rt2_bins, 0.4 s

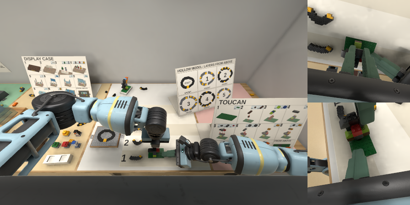R 317 -55 19, 10 80 -60, 99 -13 0, 0. L 349 -7 68, 0 1 -100, -1 -100 -1, 14. Base. Head 0 48. Camera 148 0 589, 67 0 -74, 0 -100 0

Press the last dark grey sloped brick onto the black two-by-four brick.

0 128 128 128 128 128 128 255 127 129 128 128 128 128 255 128 128 128 128 128
